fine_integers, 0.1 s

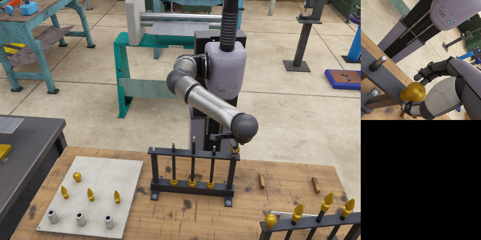R 482 -43 229, 1 1 -100, -97 24 0, 37, tips 13 14 105, 20 64 105, 5 64 105, -8 34 55. Base. Camera 1177 -276 906, -79 6 -61, 7 100 0
48217,-4267,22898,-19318,24652,52,3698,1269,1406,10451,2033,6350,10532,478,6376,10532,-810,3377,5524,0,0,0

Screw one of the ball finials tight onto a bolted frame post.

48237,-4355,23012,-26353,17060,20,3701,1280,1415,10453,2030,6356,10529,475,6383,10529,-809,3340,5448,4,1,0
